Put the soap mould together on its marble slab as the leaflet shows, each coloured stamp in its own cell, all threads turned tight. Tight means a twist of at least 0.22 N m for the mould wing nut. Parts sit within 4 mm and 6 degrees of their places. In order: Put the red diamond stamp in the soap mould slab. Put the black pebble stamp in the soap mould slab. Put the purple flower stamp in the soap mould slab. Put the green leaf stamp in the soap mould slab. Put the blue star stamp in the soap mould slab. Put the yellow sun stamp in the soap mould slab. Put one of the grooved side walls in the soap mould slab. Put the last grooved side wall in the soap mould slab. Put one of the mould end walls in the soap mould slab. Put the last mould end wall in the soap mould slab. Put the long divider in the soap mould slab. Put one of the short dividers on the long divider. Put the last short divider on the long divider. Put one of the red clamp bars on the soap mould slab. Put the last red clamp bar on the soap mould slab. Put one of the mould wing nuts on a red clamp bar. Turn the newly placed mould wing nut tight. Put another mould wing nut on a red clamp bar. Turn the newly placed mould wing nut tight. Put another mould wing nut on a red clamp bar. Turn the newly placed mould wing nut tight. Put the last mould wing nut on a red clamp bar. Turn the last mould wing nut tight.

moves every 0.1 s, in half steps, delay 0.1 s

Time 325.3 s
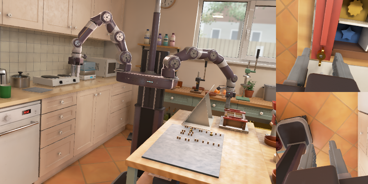C511 R396565668500600500407500537027e438458688 L690603707500600499462500408044e636504691

L498498499500406500500
L498498499500388500500
L498498499500384500500
L498498499500384500500
L498498499500384500500
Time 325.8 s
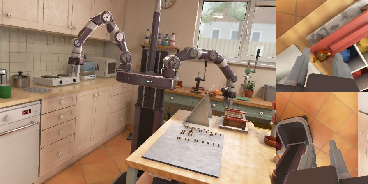C511 R396565668500600500407500537027e438458688 L690603707500600499558499419044e636504691

L498498499500382500500
L498498499500382500500
L498498499500384500500
L498498499500384500500
L498498499501384498500
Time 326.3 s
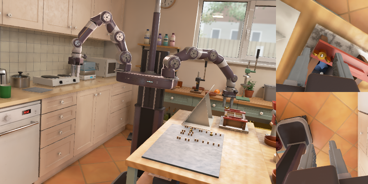C511 R396565668500600500407500537027e438458688 L690603707500600499599500517044e636505691

L498498499501392498460
L499498497500434500460
L499498497500476500474
hold
L498500499500510500500
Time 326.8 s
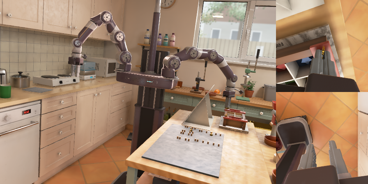C511 R396565668500600500407500537027e438458688 L690603707500600499576500564003e636504691

L498500499500552500500
L498500499500594500500
L498500499500612500500
L498500499500616500500
L498500499500618500500
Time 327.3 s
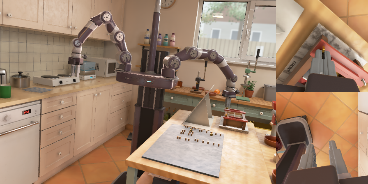C511 R396565668500600500407500537027e438458688 L690603707500600499599499488003e636504691

L498500499500618500500
L499500497500616500500
L499498497500616500500
L499498497500618500500
L499498497500618500500
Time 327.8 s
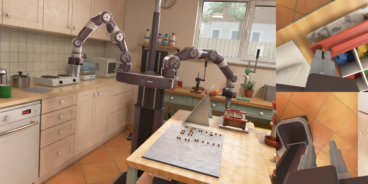C511 R396565668500600500407500537027e438458688 L690603707500600499532499405003e636504691

L499498497500616500500
L499498497500608500500
L499498497500568500500
L499498497500524500500
hold
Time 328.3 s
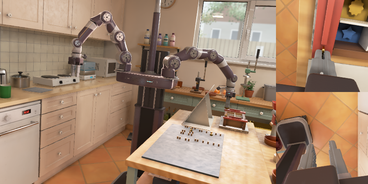C511 R396565668500600500407500537027e438458688 L690603707500600499459499409003e636504691

hold
L499498497500498500540
L499498497500498500540
L499498497500500500539
hold
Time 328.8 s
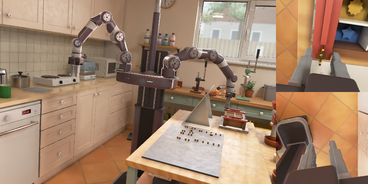C511 R396565668500600500407500537027e438458688 L690603707500600499459499409043e636504691

L498498499500490500500
L498498499500450500500
L498498499500406500500
L498498499500386500500
L498498499500384500500
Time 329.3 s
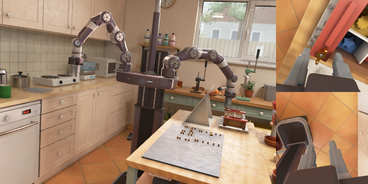C511 R396565668500600500407500537027e438458688 L690603706500600499518499402044e636504691

L498498499500384500500
L498498499500384500500
L498498499500384500500
L500498500500384500500
L500498500500384500500
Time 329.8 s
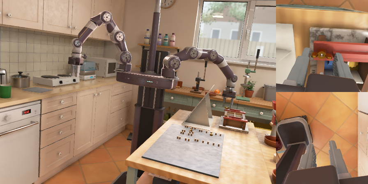C511 R396565668500600500407500537027e438458688 L690603707500600499596500472044e636505691

L498498499500382500500
L498498499500384500500
L498498499502392501460
L498498499503432499460
L498498499501476498471
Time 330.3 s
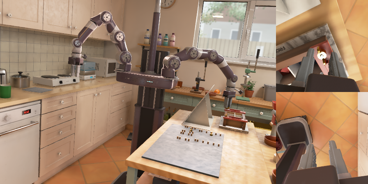C511 R396565668500600500407500537027e438458688 L690603707500600500578500563004e636505691

hold
L498498499500510500500
L498498499500552500500
L498498499500594500500
L498498499500612500500
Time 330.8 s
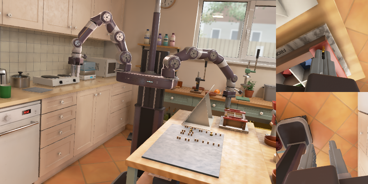C511 R396565668500600500407500537027e438458688 L690603707500600500595500531003e636504691

L498498499500616500500
L498498499500616500500
L498498499500616500500
L498498499500618500500
L498498499500616500500
